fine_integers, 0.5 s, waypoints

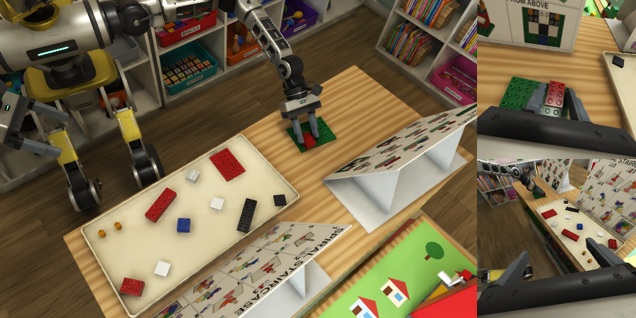R 362 -43 239, 31 76 -57, 95 -25 19, 110. L 486 583 35, 73 0 -68, 0 -100 0, 41. Camera 973 78 902, -48 27 -83, 44 90 4
36226,-4283,23865,-18755,-16002,-11407,11000,48636,58342,3474,-28797,76,-12498,4120

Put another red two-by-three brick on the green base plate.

36225,-4290,23851,-18757,-16001,-11406,11000,49987,53903,6914,-28996,923,-12592,6220
